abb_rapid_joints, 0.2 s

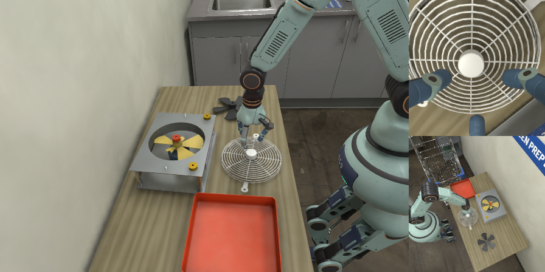R joints 10 25 121 2 27 -18, 400 -70 913, 1 0 -100, 99 11 1, 59, tips 0 -37 147, 32 19 147, -32 19 147. Torso joints 303. Base. Camera 449 660 1563, 11 -75 -65, -99 -9 -7
MoveAbsJ [9.6,25.4,121.2,2.2,27.2,-17.7], vmax, fine, tool0;
g_MoveTo 58.8;
Set_thumb [0.0,-37.2,147.1];
Set_index [32.3,18.8,147.2];
Set_middle [-32.5,19.0,147.0];
Set_torso [303.4];
Set_base [0.0,0.0,0.0];

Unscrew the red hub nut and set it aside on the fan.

MoveAbsJ [9.0,24.7,114.2,1.7,35.2,2.4], vmax, fine, tool0;
g_MoveTo 54.8;
Set_thumb [0.0,-35.7,146.9];
Set_index [30.8,18.1,147.1];
Set_middle [-30.6,17.4,146.9];
Set_base [0.1,0.0,0.0];
